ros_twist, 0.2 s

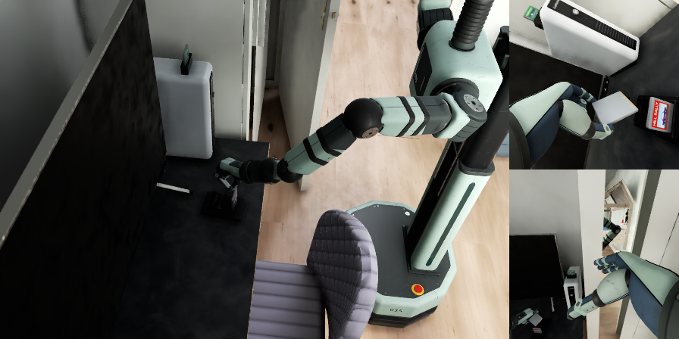R 404 -114 669, 45 66 -60, 88 -44 18, 81, tips 13 -10 103, 18 89 104, 3 90 105, -11 90 102. L 669 272 153, 42 4 -91, -72 62 -30, 32, tips 13 -9 105, 13 -69 105, 5 -38 53, -8 -36 47. Camera 518 1191 1234, 4 -67 -74, -99 -10 3

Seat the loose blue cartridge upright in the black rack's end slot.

right_twist: {linear: {x: 0.000, y: 0.000, z: 0.000}, angular: {x: 0.00, y: 0.00, z: 0.00}}
right_gripper: {position: 0.081}
right_thumb: {thumb_x: 0.000, thumb_y: 0.000, thumb_z: 0.000}
right_index: {index_x: 0.000, index_y: 0.000, index_z: 0.000}
right_middle: {middle_x: 0.000, middle_y: 0.000, middle_z: 0.000}
right_ring: {ring_x: 0.000, ring_y: 0.000, ring_z: 0.000}
left_twist: {linear: {x: 0.020, y: -0.021, z: -0.005}, angular: {x: 0.32, y: -0.27, z: -0.58}}
left_gripper: {position: 0.016}
left_thumb: {thumb_x: 0.000, thumb_y: 0.000, thumb_z: 0.000}
left_index: {index_x: 0.000, index_y: 0.000, index_z: 0.000}
left_middle: {middle_x: 0.000, middle_y: 0.000, middle_z: 0.000}
left_ring: {ring_x: 0.000, ring_y: 0.000, ring_z: 0.000}
